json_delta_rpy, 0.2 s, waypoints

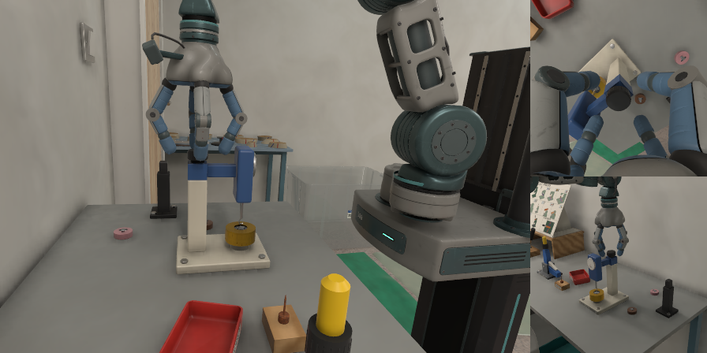R 543 52 209, 0 -1 -100, 6 -100 1, 69, tips 0 -45 158, 44 0 157, 0 44 157, -44 0 157. Base. Camera 564 603 297, -24 -94 -25, -97 23 6

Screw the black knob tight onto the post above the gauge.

{"arm": {"position": {"x": -3.4, "y": -0.4, "z": 23.5}, "rotation": {"roll": 0.5, "pitch": -3.0, "yaw": 0.0}, "thumb": {"thumb_x": 0.0, "thumb_y": 0.1, "thumb_z": 0.1}, "index": {"index_x": 0.6, "index_y": 0.0, "index_z": 0.0}, "middle": {"middle_x": 0.0, "middle_y": 0.4, "middle_z": 0.1}, "ring": {"ring_x": 0.2, "ring_y": 0.0, "ring_z": 0.1}}, "base": {"forward": 0.1, "left": 0.0, "turn_left": 0.0}}
